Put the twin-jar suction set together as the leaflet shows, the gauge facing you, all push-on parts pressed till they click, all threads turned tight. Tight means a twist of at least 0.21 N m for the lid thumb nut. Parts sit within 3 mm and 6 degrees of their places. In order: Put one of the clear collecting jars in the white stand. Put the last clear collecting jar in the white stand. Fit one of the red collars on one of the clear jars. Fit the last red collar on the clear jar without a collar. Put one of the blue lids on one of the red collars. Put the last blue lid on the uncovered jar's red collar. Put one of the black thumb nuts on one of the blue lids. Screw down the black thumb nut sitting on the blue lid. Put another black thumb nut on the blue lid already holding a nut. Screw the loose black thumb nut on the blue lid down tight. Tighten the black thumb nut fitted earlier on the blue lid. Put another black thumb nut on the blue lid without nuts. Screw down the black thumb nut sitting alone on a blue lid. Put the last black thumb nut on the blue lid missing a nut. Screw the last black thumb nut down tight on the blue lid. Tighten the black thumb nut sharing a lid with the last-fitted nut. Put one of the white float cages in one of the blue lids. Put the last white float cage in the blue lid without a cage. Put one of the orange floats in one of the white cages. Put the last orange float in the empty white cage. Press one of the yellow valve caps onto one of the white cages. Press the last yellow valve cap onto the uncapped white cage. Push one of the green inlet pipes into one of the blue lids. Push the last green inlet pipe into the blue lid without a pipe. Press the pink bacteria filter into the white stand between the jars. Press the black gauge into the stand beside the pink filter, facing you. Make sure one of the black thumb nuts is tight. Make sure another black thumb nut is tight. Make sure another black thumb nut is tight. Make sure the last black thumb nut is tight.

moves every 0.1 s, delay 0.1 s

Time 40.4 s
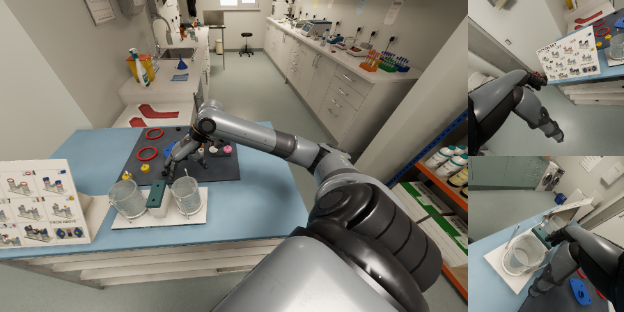C546 R461614347500600500405500470096t517488622i529606623m506607625r487540567e564587329 L356559218501600499562499421096t517513622i529394623m506393625r482393621e407570144 E462545

R514507552500520500500
R513509551500520500500
R513510551501520501500
R513511550501520501500
R514512551500520500500
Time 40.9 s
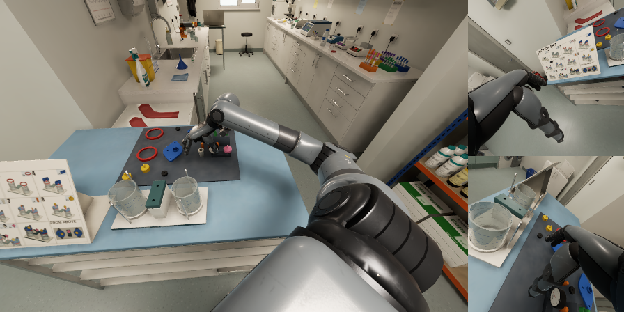C546 R468618375498600500400498507096t517488622i529606623m506607625r487540567e567586329 L356559218501600499562499421096t517513622i529394623m506393625r482393621e407570144 E462545

R513512551501520500500
R512513550501520500500
R512514550501520501500
R512514549501520501500
R512514549501520500500
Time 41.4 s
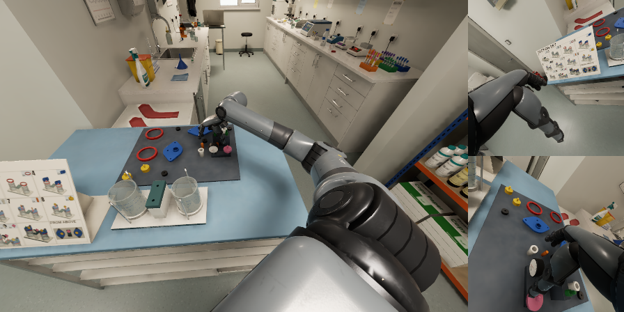C546 R475625403498600500410498544096t517488622i529606623m506607625r487540567e562587331 L356559218501600499562499421096t517513622i529394623m506393625r482393621e407570144 E462545

R512515548501520500500
R510513541502517500500
R508510532502513500500
R504506520501508500500
R501502508
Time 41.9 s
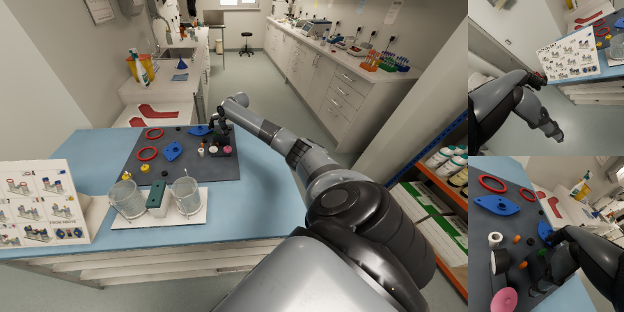C546 R481632424498600501428498569096t517488622i529606623m506607625r487540567e551586334 L356559218501600499562499421096t517513622i529394623m506393625r482393621e407570144 E462545

hold
R500500499501500499500
hold
hold
hold
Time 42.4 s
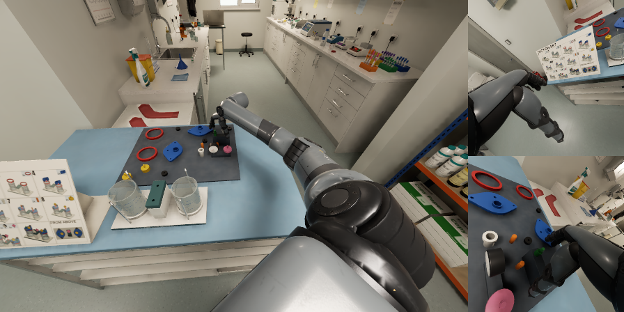C546 R481632425498600502429498570096t517488622i529606623m506607625r487540567e549586334 L356559218501600499562499421096t517513622i529394623m506393625r482393621e407570144 E462545

hold
B501500502
B503500512
B507500528
R497500500 L499501499 B511500546
R495500500500500500500 B514501559
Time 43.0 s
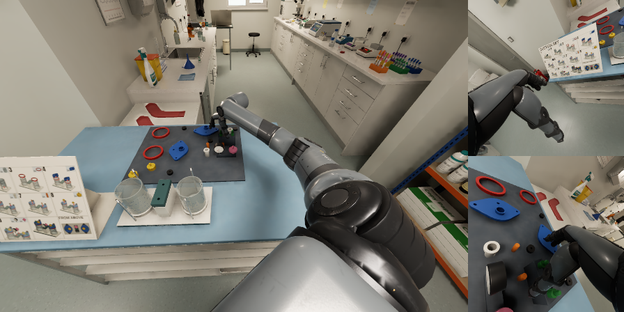C546 R481632425498600502429497570096t517488622i529606623m506607625r487540567e551586333 L356558218500600499562499421096t517513622i529394623m506393625r482393621e405570145 E462545

L497501499 B516501567
B517501570
B517501569
L501499499 B516501565
B515501557
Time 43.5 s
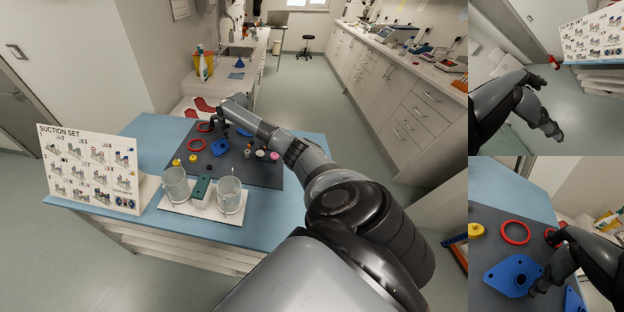C546 R480632425498600502429497570096t517488622i529606623m506607625r487540567e552586333 L356559218501600499562499421096t517513622i529394623m506393625r482393621e406570146 E462545

B512501545
B508500529
R502500500 L502500501 B503500512
R505499500 L503499502
hold
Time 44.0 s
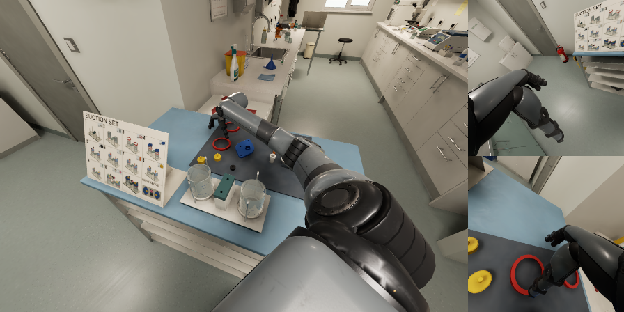C546 R481632425499600502429498570096t517488622i529606623m506607625r487540567e549586334 L356559218501600499562499421096t517513622i529394623m506393625r482393621e408570144 E462545

hold
hold
hold
hold
hold
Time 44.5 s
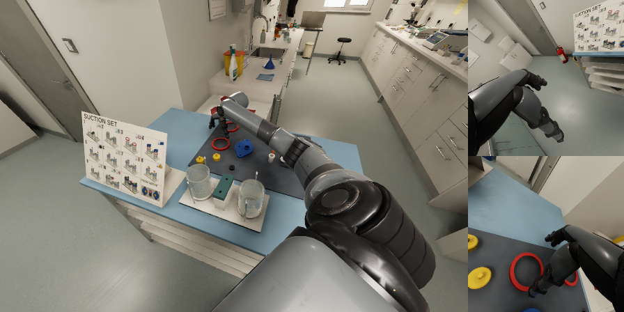C546 R481632425498600502429497570096t517488622i529606623m506607625r487540567e550586334 L356559218501600499562499421096t517513622i529394623m506393625r482393621e408570144 E462545

hold
hold
R505508500500501500500
R510516501
R509518501500501500500
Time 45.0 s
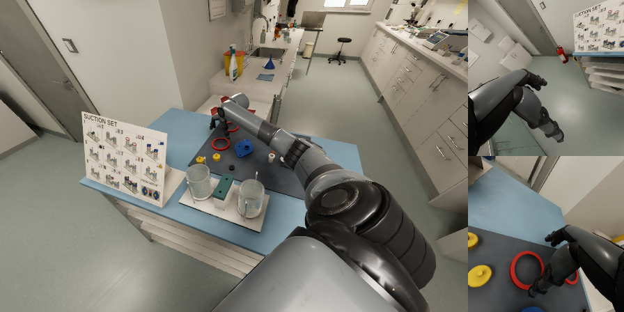C546 R483634425498600502429498571096t517488622i529606623m506607625r487540567e550587334 L356559218501600499562499421096t517513622i529394623m506393625r482393621e407570144 E462545

R505514501
R503509500500501500500
hold
hold
hold
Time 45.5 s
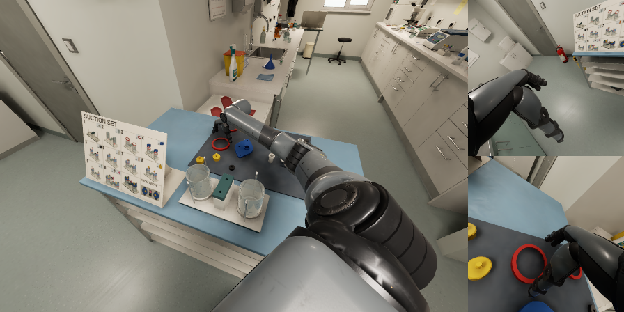C546 R485640426498600502430497572096t517488622i529606623m506607625r487540567e550589333 L356559218501600499562499421096t517513622i529394623m506393625r482393621e407570144 E462545

hold
hold
hold
R501500500
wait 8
R494509498
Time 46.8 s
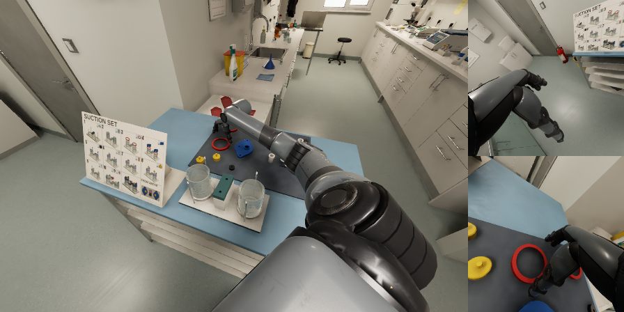C546 R485639426498600502430497572096t517488622i529606623m506607625r487540567e550589333 L356559218501600499562499421096t517513622i529394623m506393625r482393621e407570144 E462545

R489519496
R491524496
R497523499
R500520499
R501515500
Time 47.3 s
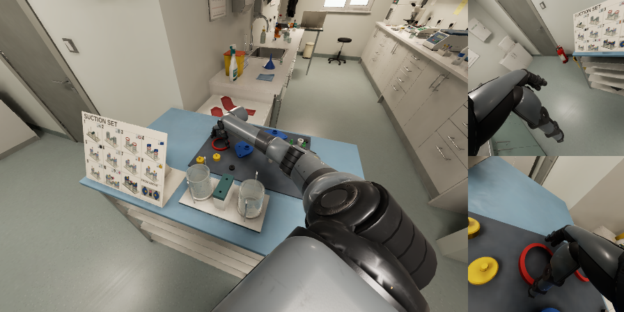C546 R482649425498600502430497572096t517488622i529606623m506607625r487540567e547591332 L356559218501600499562499421096t517513622i529394623m506393625r482393621e407570144 E462545

R500508500
hold
hold
hold
Rm500501499
hold
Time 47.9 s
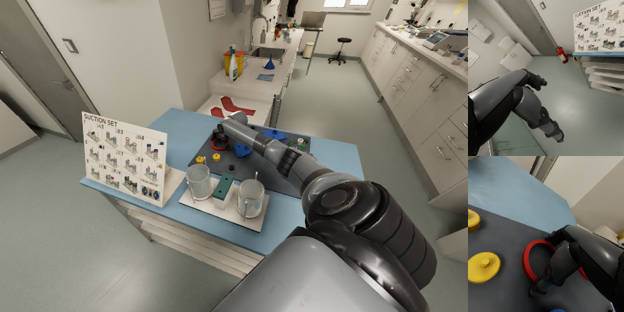C546 R481652425498600502430497572096t517487622i529606623m506607624r487540567e545592332 L356559218501600499562499421096t517513622i529394623m506393625r482393621e407570144 E462545

hold
Rm500501500
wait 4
Rt500510502i500496501m500495500
Rt500511502i500495501m500494500
Rt500511502i500495501
Rt500504502i500498501m500494501
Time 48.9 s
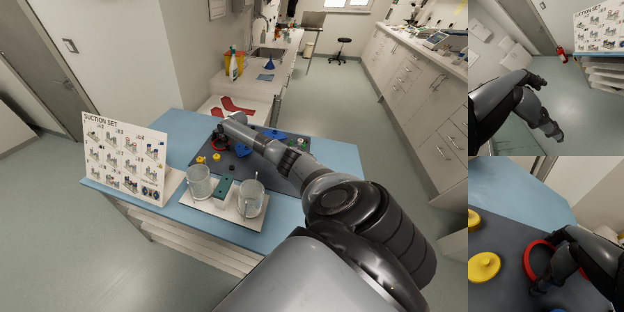C546 R482652425498600502430497572096t516490622i529604624m506604624r487540567e545592332 L356559218501600499562499421096t517513622i529394623m506393625r482393621e407570144 E462545

Rt501510502i500495501m500496501
Rt501519503i499490502m500492501r500500498
Rt501530503i499486503m500488501r500500497
Rt501530503i499486503m500487501
Rr500500497
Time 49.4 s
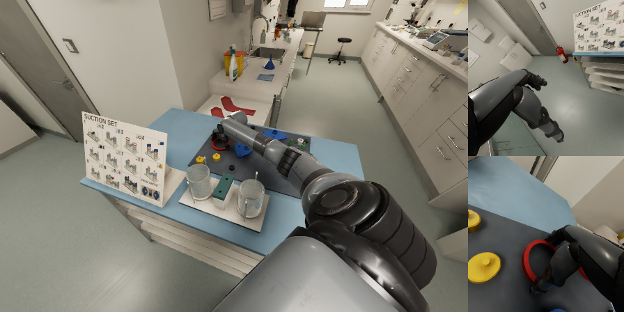C546 R481652425498600502430497572093t516492623i529602624m506602624r487540565e545592332 L356559218501600499562499421096t517513622i529394623m506393625r482393621e407570144 E462545

Rt502529502r500500497
R500497500
R500484500500498500500r500500497
R500469498501495500500
R498456491500491500500
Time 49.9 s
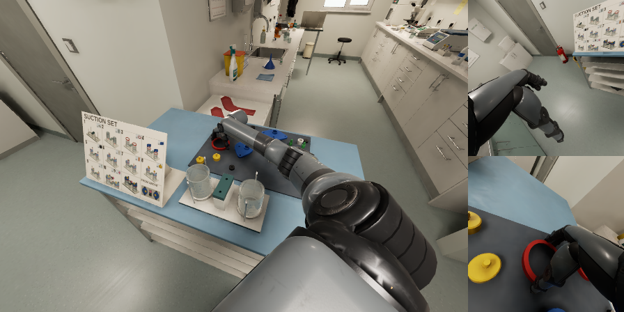C546 R482649424498600502429498571092t516493623i529602624m506602625r487540561e546592332 L356559218501600499562499421096t517513622i529394623m506393625r482393621e407570144 E462545

R497451485500489500500i499485502m500486500r500501498
R496450479500487500500
R495452474499487500500
R494455471499487500500i499485503r500501498
R493457468499487500500e517486501
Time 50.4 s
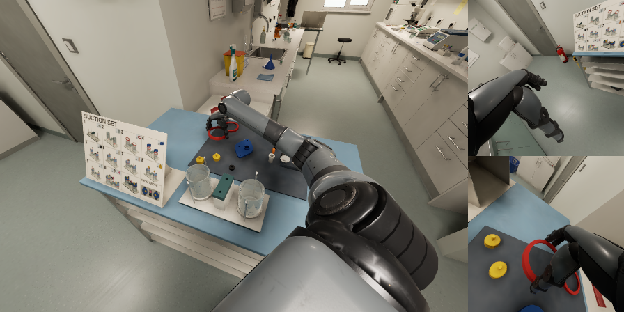C546 R480625415498600502417497555092t516493623i529602624m506602624r487541558e556586333 L356559218501600499562499421096t517513622i529394623m506393625r482393621e407570144 E462545

R493459465499487500500
R493461463499486500500
R492463461499486500500
R492466459499487500500
R491470456499487500500
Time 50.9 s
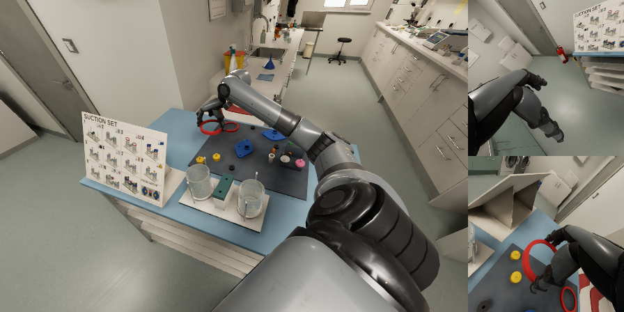C546 R476603396498600502406497533092t516494623i529602624m506602624r487542556e565580333 L356559218501600499562499421096t517513622i529394623m506393625r482393621e407570144 E462545

R491473454499487500500
R490477452499487500500
R490483450499486500500
R490494449499486500500
R490508451499487500500
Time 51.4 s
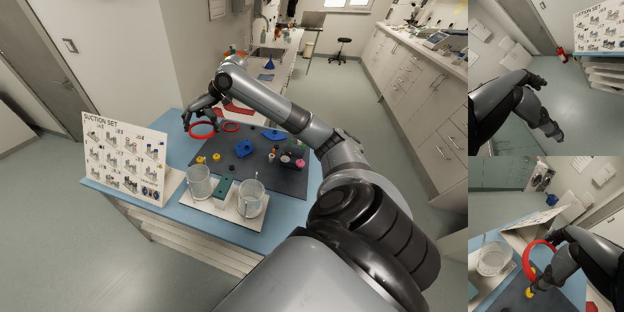C546 R471590371498600501400498509092t516494623i529602624m506602624r487542556e568577332 L356559218501600499562499421096t517513622i529394623m506393625r482393621e407570144 E462545

R492524458499487500500
R494537468499487500500t503527502i499484503r500501500
R496545479499487500500
R498545488499489500500
R499538495499492500500
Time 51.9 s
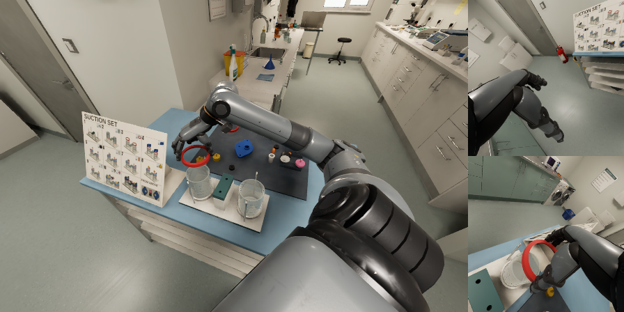C546 R467604351498600500401498484092t517493623i529602624m506602624r486543556e571584328 L356559218501600499562499421096t517513622i529394623m506393625r482393621e407570144 E462545

R500527498500494500500
R500513499
hold
hold
hold
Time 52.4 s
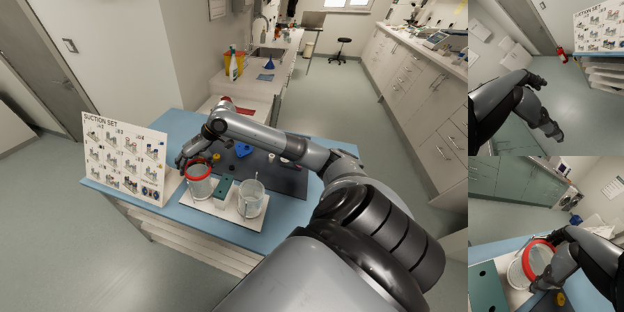C546 R467616349498600500403498475092t517493623i529602624m506602624r486543556e571588325 L356559218501600499562499421096t517513622i529394623m506393625r482393621e407570144 E462545

R500501501
R499503501499500499500
R499505500
R499505500499500500500
R499505500
R500504500
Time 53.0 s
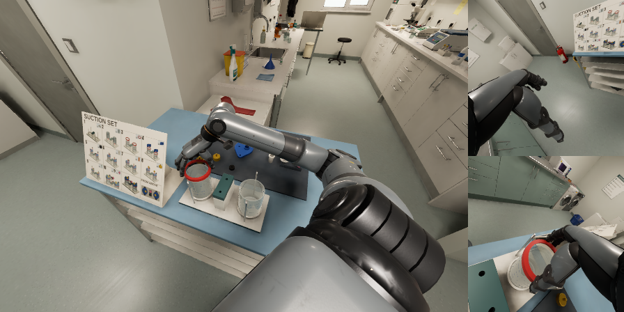C546 R467618349498600498403498475092t517493623i529602624m506602624r486543556e570589325 L356559218501600499562499421096t517513622i529394623m506393625r482393621e407570144 E462545

R500503501
R500503501t501527502i499484503
R500502500
R500503499
R500503500
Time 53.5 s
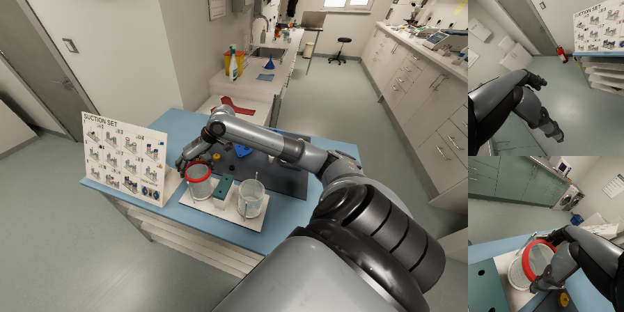C546 R467620350498600498403498475092t516493623i529602624m506602624r486543556e570590325 L356559218501600499562499421096t517513622i529394623m506393625r482393621e407570144 E462545

R500503500
R500502500
R500503500
R500503500
R500503499
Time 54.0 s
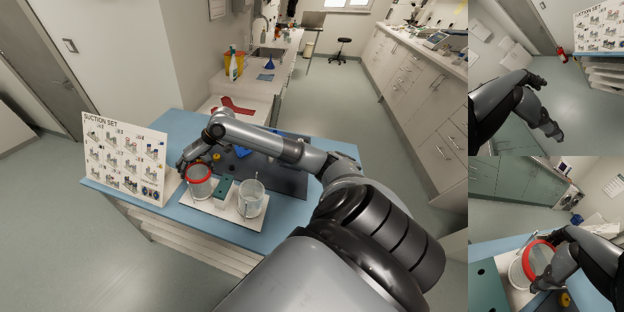C546 R466622350498600498403498475092t516493623i529602624m506602624r486543556e570590325 L356559218501600499562499421096t517513622i529394623m506393625r482393621e407570144 E462545

R500503499
R500503500
hold
R500500500
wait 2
R501500500
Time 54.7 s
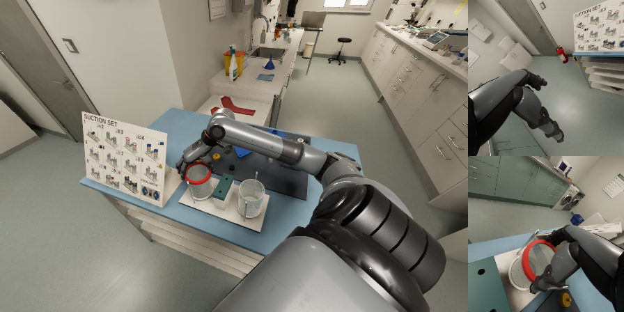C546 R466622350498600498403498475092t516493623i529602624m506602624r486543556e570591325 L356559218501600499562499421096t517513622i529394623m506393625r482393621e407570144 E462545

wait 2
Rt501523503i499487503m500489501
Rt500510502i500495502m500495501
Rt500499500i500501500m500501500
Rt500499500m500501500
Rt500499500i500501500m500502500
Rt500499500i500501500m500502500
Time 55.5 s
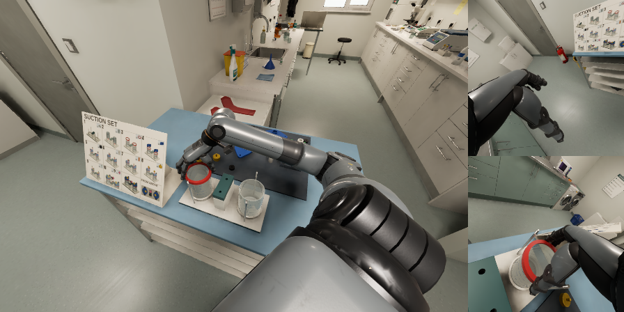C546 R467622350498600498403498475096t516490623i529604624m506604624r486543556e570591324 L356559218501600499562499421096t517513622i529394623m506393625r482393621e407570144 E462545

Rt501497499i500503499m500504500
Rt501496499m500503500r500499505
Rt501497499m500501500
Ri500501500r500499505
Rt500501500i500499500r500499505
Ri500499500r500499505
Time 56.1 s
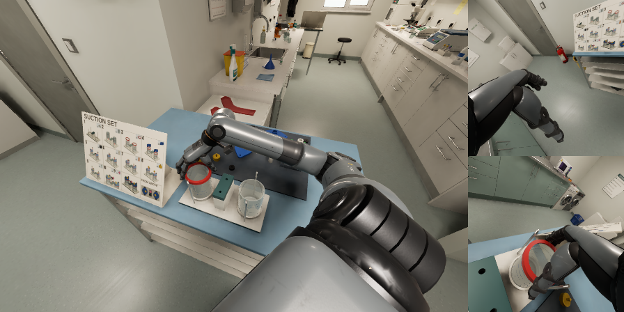C546 R467622349498600498403498475096t517486621i529607623m506607624r487542562e570591324 L356559218501600499562499421096t517513622i529394623m506393625r482393621e407570144 E462545

Rr500499504
R500499500
R500497500
R502487501500502500500
R504476502500504500500
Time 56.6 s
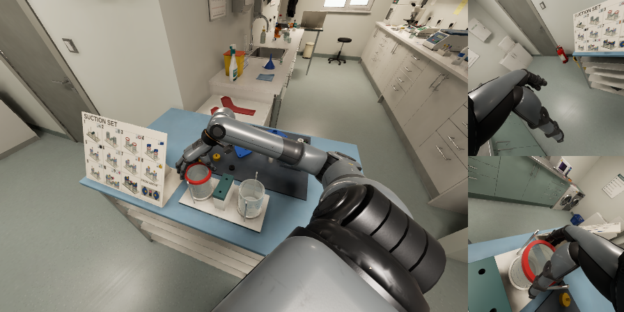C546 R467621349498600498403498476096t517487622i529606623m506607624r487540566e570590325 L356559218501600499562499421096t517513622i529394623m506393625r482393621e407570144 E462545

R517473507500510500500
R533477513500516500500
R545484517500519500500
R549491519500519500500
R549497520499519500500
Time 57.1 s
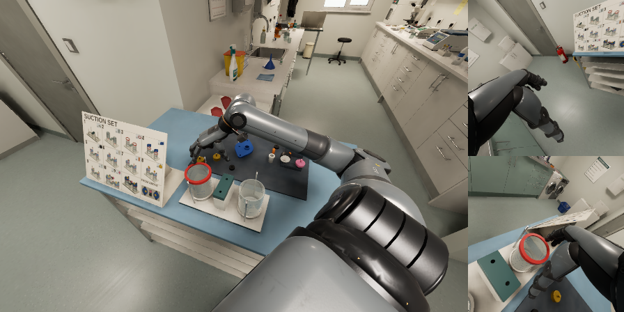C546 R482610356498600499400498501096t517487622i529606623m506607624r487540566e582584320 L356559218501600499562499421096t517513622i529394623m506393625r482393621e407570144 E462545

R548500521499519499500
R549502520500520499500e523503470
R549503520500520499500
R549504520500520499500
R549505520500519499500
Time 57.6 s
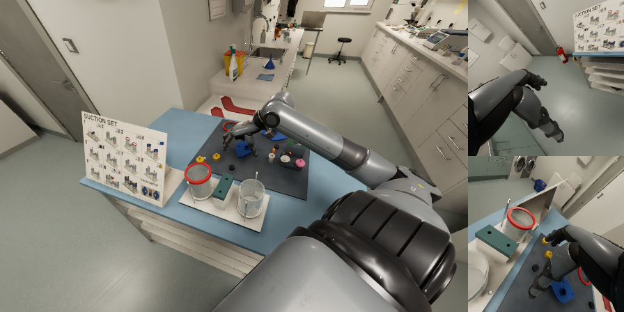C546 R508610367497600499407498537096t517487622i529606623m506607624r487540566e597584304 L356559218501600499562499421096t517513622i529394623m506393625r482393621e407570144 E462545

R550506520500520499500
R549506520500520499500
R549507520500520499500
R549508520500519499500
R549508520501519499500
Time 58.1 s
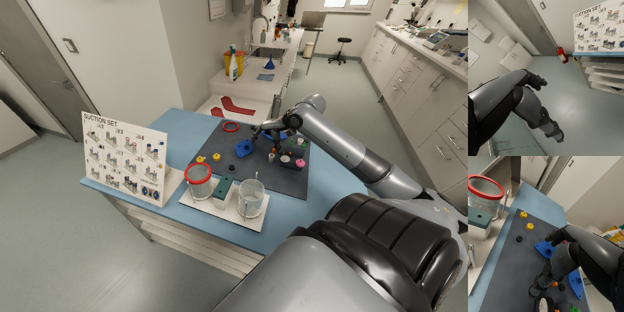C546 R535613377498600500427498569096t517487622i529606623m506607624r487540566e602587291 L356559218501600499562499421096t517513622i529394623m506393625r482393621e407570144 E462545

R548509520501520500500
R548509520500520500500
R549509520500520499500
R548509519500520499500
R548510519500520499500
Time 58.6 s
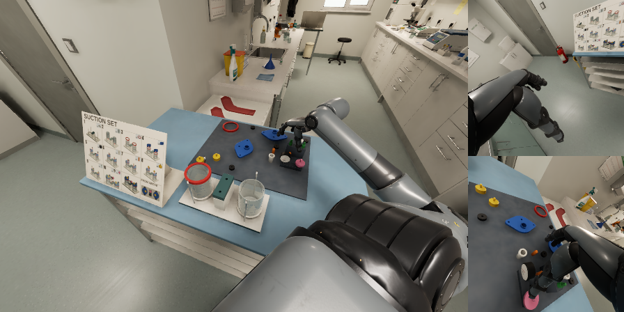C546 R562617388498600501457498590096t517487622i529606623m506607624r487540566e603589285 L356559218501600499562499421096t517513622i529394623m506393625r482393621e407570144 E462545

R547510520501519499500
R547510520501519499500
R548510520500520499500e498499507
R547511520500520499500e498498509
R547512520501520499500
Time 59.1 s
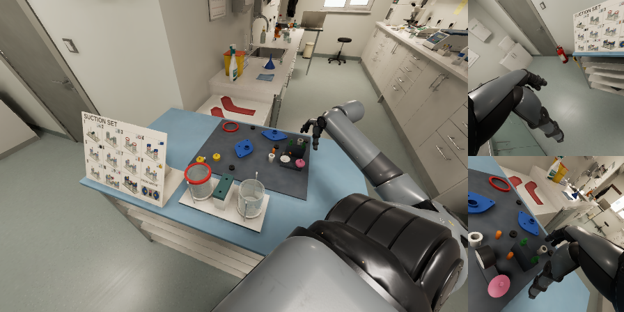C546 R588622399500600501493499600096t517487622i529606623m506607624r487540566e602590286 L356559218501600499562499421096t517513622i529394623m506393625r482393621e407570144 E462545

R547512519501520500500
R547512519501519500500
R547513520500519499500
R545514520500519499500
R542514519501519499500
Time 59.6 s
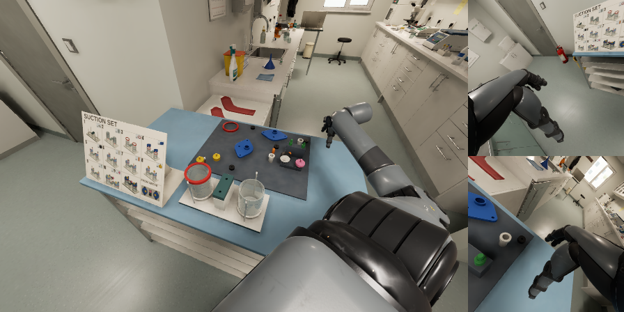C546 R614629410500600501530499595096t517487622i529606623m506607624r487540566e598590295 L356559218501600499562499421096t517513622i529394623m506393625r482393621e407570144 E462545

R534514514501516498500
R524512510500511498500
R513508506500506499500
hold
R500500500
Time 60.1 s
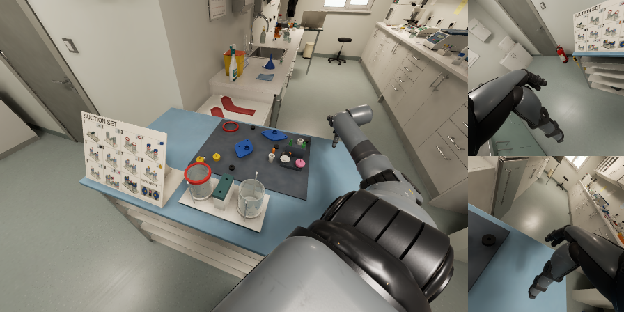C546 R628635415501600501550498587096t517487622i529606623m506607624r487540566e593588306 L356559218501600499562499421096t517513622i529394623m506393625r482393621e407570144 E462545

hold
R500500500
hold
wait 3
B500500507
B500500522
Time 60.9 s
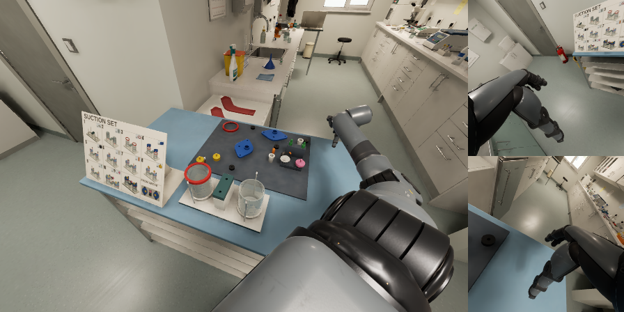C546 R628635415502600502550498587096t517487622i529606623m506607624r487540566e593588306 L356559218501600499562499421096t517513622i529394623m506393625r482393621e407570144 E462545

R499500501 L500500499 B500500540
R497499501 B500500554
L499501498 B500500563
R498499500 L499500498 B500500568
B500500569
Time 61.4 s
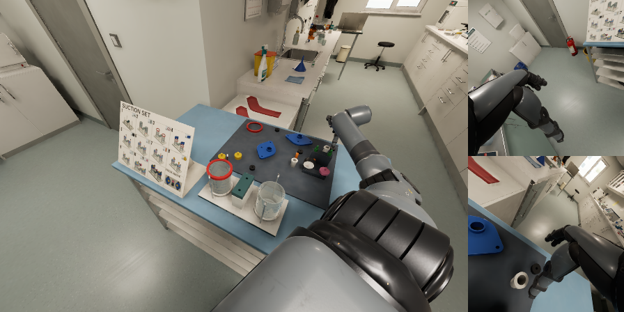C546 R628635416502600502549498587096t517487622i529606623m506607624r487540566e595588304 L356559218501600499562499421096t517513622i529394623m506393625r482393621e405570147 E462545

B500500566
B500500558
B500500547
R501500499 B500500533
R502500499 L500500501 B500500517
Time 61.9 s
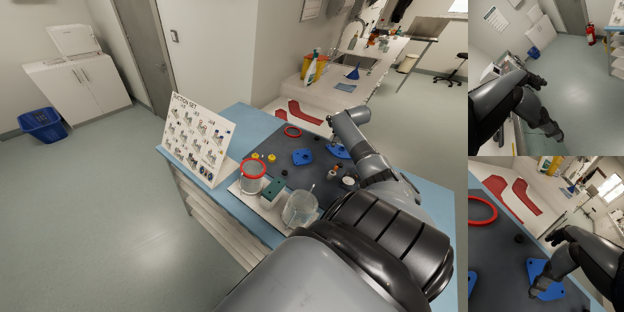C546 R627635416502600502550498587096t517487622i529606623m506607624r487540566e594588305 L356559218501600499562499421096t517513622i529394623m506393625r482393621e406570146 E462545

L501500502 B505500504
R503501499 B516500498
B530500498
B543500500
R495501505 B552500500
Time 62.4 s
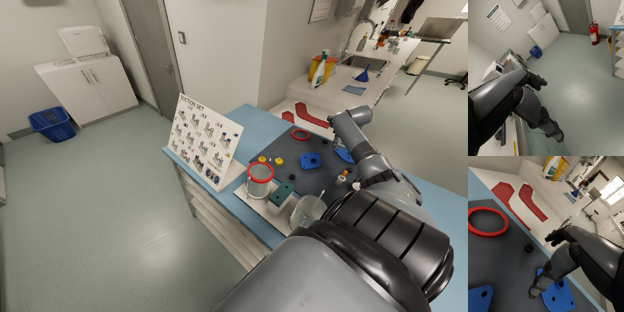C545 R628635416501600502549498587096t517487622i529606623m506607624r487540566e593589305 L355558218500600500562500422096t517513622i529394623m506393625r482393621e407570144 E462545

B557500500
B557500500
B553500500
B544500500
B533500500
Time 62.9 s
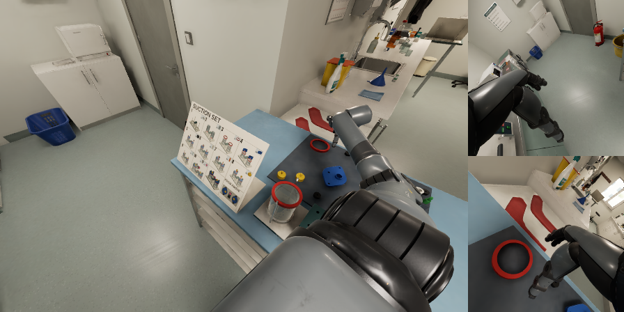C546 R628635415502600501550498587096t517487622i529606623m506607624r487540566e595588303 L356559218501600499562499421096t517513622i529394623m506393625r482393621e409570142 E462545

B518500500
hold
hold
L503498496
hold
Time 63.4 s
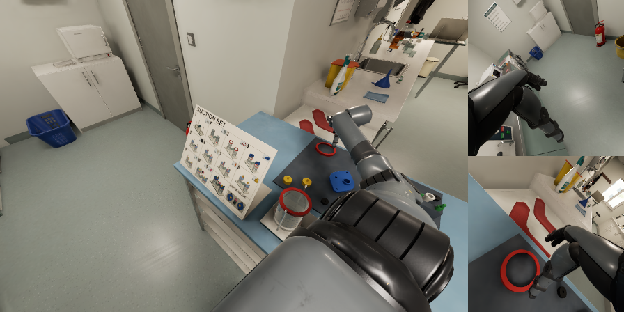C546 R628635416502600502550498587096t517487622i529606623m506607624r487540566e592588307 L356558218500600499562499421096t517513622i529394623m506393625r482393621e407570145 E462545

hold
hold
hold
hold
hold
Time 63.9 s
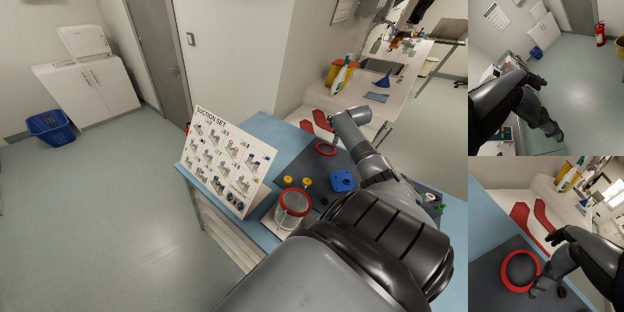C546 R628635415502600502549498587096t517487622i529606623m506607624r487540566e593588306 L356559218501600499562499421096t517513622i529394623m506393625r482393621e407570144 E462545

hold
hold
hold
R500508501
R500514501501500500500
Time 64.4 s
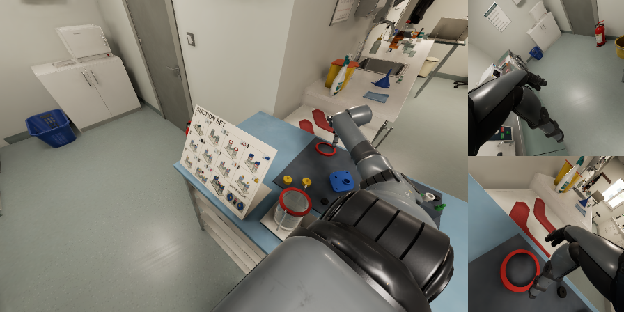C546 R628636415502600502549498587096t517487622i529606623m506607624r487540566e593588306 L356559218501600499562499421096t517513622i529394623m506393625r482393621e407570144 E462545

R499511501
hold
hold
R500500500
hold
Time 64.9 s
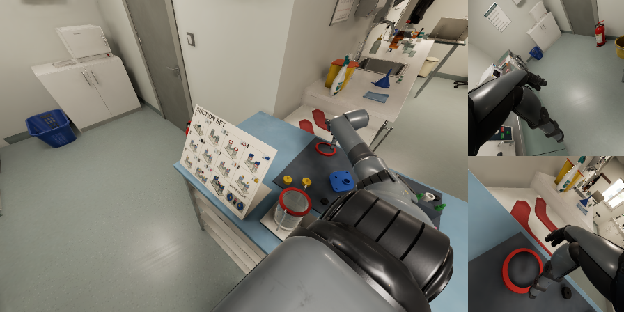C546 R628639416502600502549497587096t517487622i529606623m506607624r487540566e591590306 L356559218501600499562499421096t517513622i529394623m506393625r482393621e407570144 E462545

hold
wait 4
R499501499
R490507498
R481515496
R483522497500500501500
